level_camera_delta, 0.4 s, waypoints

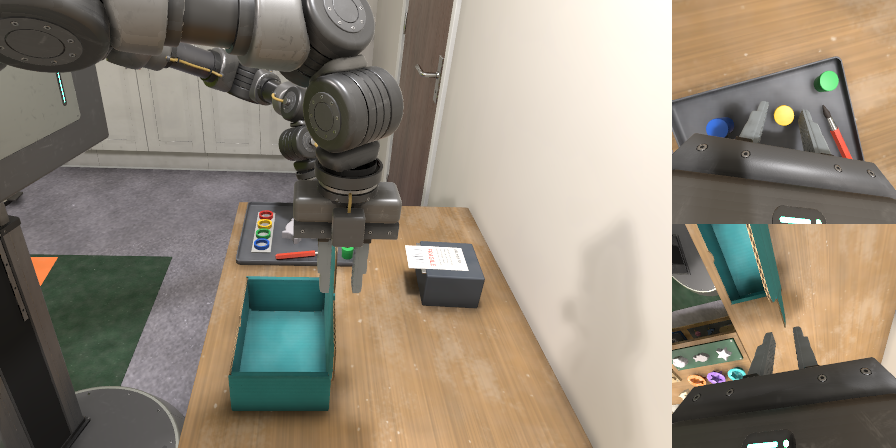R 24 368 466, 0 100 0, 100 0 5, 26. L 26 614 963, 39 90 -19, -44 0 -90, 44. Base. Camera 644, 3 53 85, 100 -5 0

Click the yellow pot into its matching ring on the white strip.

R501500500501500500500 L500499500499500499457 B500500500
